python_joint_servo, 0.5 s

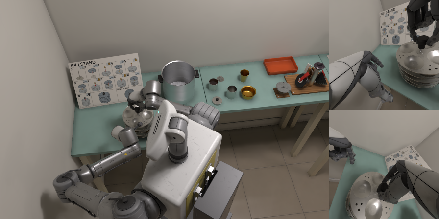R joints 6 33 -10 135 26 -93 24, 512 -308 197, 0 0 -100, 99 16 0, 16, tips 15 28 134, 17 71 135, 7 48 68, -11 47 61. L joints 64 16 -93 112 19 -85 121, 486 -157 144, -1 -25 -97, -100 3 1, 61, tips 10 1 134, 16 -103 136, 7 -47 80, -11 -44 71. Torso joints 900. Base. Camera -208 413 1564, 35 -47 -81, -84 -54 -5
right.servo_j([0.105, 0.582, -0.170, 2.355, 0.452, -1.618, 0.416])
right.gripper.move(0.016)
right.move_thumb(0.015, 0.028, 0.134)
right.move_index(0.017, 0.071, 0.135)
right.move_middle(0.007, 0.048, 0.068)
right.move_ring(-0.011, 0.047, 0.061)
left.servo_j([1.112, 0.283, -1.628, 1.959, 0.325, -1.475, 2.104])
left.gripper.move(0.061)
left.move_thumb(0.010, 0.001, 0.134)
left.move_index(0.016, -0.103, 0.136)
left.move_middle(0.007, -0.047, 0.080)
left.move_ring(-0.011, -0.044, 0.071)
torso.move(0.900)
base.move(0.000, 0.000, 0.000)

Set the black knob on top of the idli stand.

right.servo_j([0.099, 0.577, -0.178, 2.343, 0.441, -1.602, 0.410])
right.gripper.move(0.001)
right.move_thumb(0.014, 0.040, 0.131)
right.move_index(0.018, 0.059, 0.132)
left.move_thumb(0.010, 0.002, 0.134)
left.move_index(0.016, -0.104, 0.136)
left.move_middle(0.007, -0.047, 0.081)
left.move_ring(-0.011, -0.044, 0.072)
